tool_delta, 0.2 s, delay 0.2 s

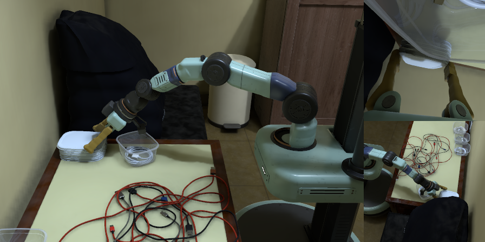R -240 580 998, -71 70 2, -3 0 -100, 99. Camera 627, 1 46 89, 100 -3 0

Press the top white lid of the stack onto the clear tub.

R489500473500500500491
